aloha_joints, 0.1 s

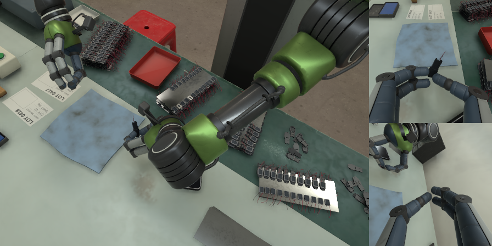R joints 35 -9 95 42 -101 -68, 452 -225 196, 62 76 -21, 46 -13 88, 0, tips 0 -6 144, 12 10 146, -12 10 147. L joints -21 12 60 45 -100 -3, 415 -84 66, 4 -69 -72, -100 3 -8, 4, tips 0 12 129, 12 -11 131, -12 -7 130. Torso joints 747. Camera 637 151 621, -49 -25 -84, -56 82 9
[-0.368, 0.203, 1.039, 0.782, -1.744, -0.050, 0.03, 0.000, 0.012, 0.129, 0.012, -0.011, 0.131, -0.012, -0.007, 0.130, 0.605, -0.148, 1.659, 0.725, -1.757, -1.194, 0.00, 0.000, -0.006, 0.144, 0.012, 0.010, 0.146, -0.012, 0.010, 0.147, 0.747]

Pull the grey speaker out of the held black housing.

[-0.334, 0.187, 1.042, 0.867, -1.724, -0.233, 0.01, 0.000, 0.010, 0.128, 0.012, -0.008, 0.129, -0.012, -0.007, 0.130, 0.605, -0.149, 1.659, 0.725, -1.756, -1.195, 0.00, 0.000, -0.007, 0.145, 0.012, 0.010, 0.147, -0.012, 0.010, 0.147, 0.747]
